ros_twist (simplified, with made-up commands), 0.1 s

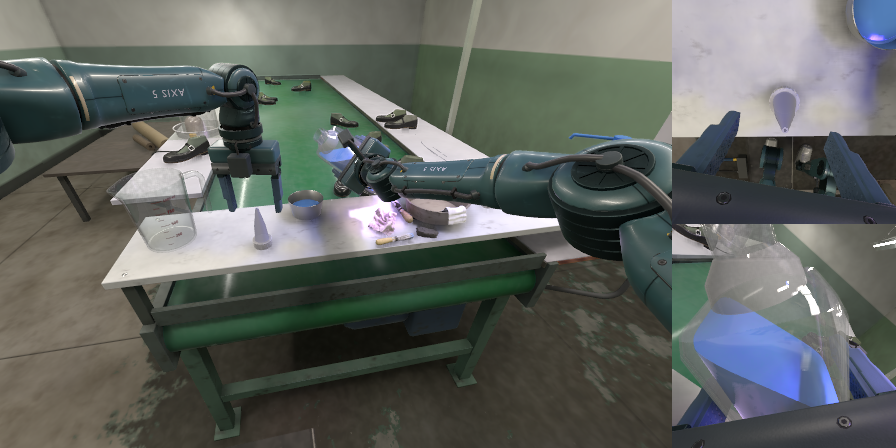R 775 29 130, 92 38 -14, 34 -54 77, 82. L 583 200 99, 1 0 -100, 4 -100 0, 80. Camera 119 7 375, 83 6 -56, 8 -100 0

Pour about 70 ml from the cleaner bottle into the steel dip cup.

right_twist: {linear: {x: 0.000, y: 0.000, z: 0.000}, angular: {x: 0.00, y: 0.00, z: 0.00}}
right_gripper: {position: 0.076}
left_twist: {linear: {x: -0.084, y: 0.028, z: 0.109}, angular: {x: 0.00, y: 0.00, z: 0.00}}
left_gripper: {position: 0.080}
